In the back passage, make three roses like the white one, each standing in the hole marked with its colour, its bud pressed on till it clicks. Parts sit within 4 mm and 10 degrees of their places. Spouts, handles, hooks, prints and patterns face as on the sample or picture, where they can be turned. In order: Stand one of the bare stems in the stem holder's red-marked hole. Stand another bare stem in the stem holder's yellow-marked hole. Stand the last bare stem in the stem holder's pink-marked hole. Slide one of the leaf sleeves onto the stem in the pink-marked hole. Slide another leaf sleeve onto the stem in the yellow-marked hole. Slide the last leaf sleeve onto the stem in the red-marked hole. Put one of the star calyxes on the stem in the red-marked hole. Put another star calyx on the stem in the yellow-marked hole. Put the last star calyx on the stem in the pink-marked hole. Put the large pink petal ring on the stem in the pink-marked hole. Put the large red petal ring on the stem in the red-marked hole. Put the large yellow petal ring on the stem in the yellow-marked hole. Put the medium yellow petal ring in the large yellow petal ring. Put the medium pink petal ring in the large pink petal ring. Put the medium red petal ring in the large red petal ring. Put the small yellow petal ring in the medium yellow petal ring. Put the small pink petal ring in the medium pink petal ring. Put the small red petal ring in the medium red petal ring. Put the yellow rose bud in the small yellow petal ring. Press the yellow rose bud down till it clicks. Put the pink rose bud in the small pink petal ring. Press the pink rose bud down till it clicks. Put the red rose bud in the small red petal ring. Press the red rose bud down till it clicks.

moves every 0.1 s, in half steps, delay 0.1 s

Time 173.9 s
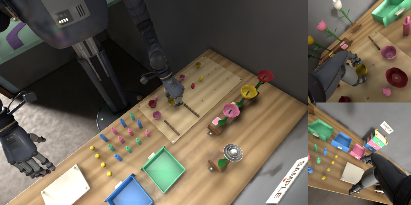C559 R396632285500600500554500416096t515488623i521606624m504606625r487607622l472604602e304567318 L506677359499600500434500575036t515480624i524429626m506429626r490460567l479461560e474635456

Lt501490498i499503499m500502498r500500497l501500497
Lt501487498i499505499m500505499
L500498500t501489498m500505499r500500497
L500484500i500506499r500500497l501500497
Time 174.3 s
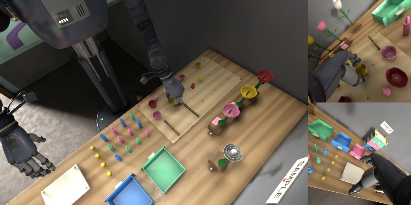C559 R396632285500600500554500416096t515488623i521606624m504606625r487607622l472604602e304567318 L506677359499600500434500575034t515478624i523428625m506429625r490460564l479461557e474635456

L502466499m500506498r500500497
L508444499500502500500r500500497
L519426498500504500500r500500497l500500498
L542422496500510500500
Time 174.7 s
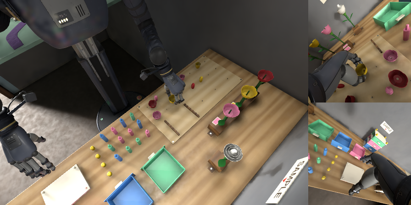C559 R396632285500600500554500416096t515488623i521606624m504606625r487607622l472604602e304567318 L507668359500600500434500576034t515478624i524429625m506429625r490460561l480461555e476635456

L566428494500514500500i499506499m500505499r500499497l500499498
L583438493500518500500
L592446494500520500500
L593450493500520500500r499499499l500499499
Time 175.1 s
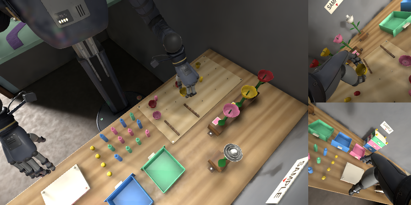C559 R396632285500600500554500416096t515488623i521606624m504606625r487607622l472604602e304567318 L525652358500600500445500583034t515478624i524429625m507429625r490459558l479460552e495629452

L593452493500520500500
L593452493500520500500
L593452493498520501500r500499499l500499499
L593450493498520501500
